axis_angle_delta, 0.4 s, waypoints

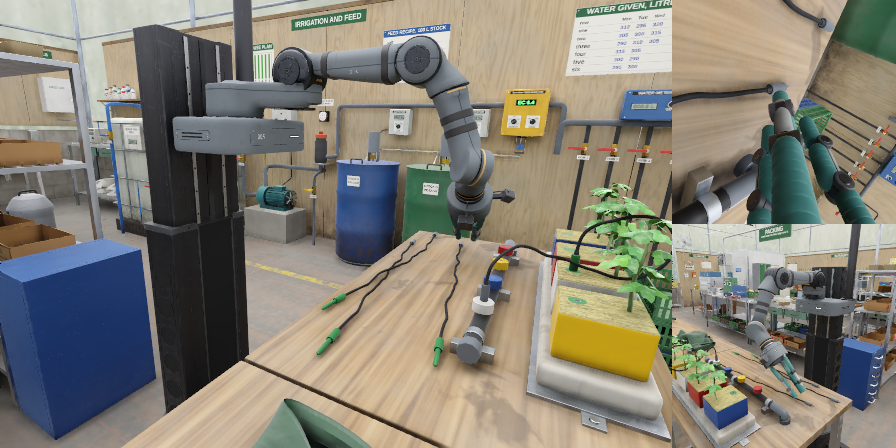R 577 328 52, -8 74 -67, -90 24 37, 30. Base. Camera 724 -691 320, -46 85 -25, 87 49 2

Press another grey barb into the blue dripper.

position: -1.5 2.4 -3.2; rotation: 0.75 -0.01 -0.66 0.7; gripper: 2.5
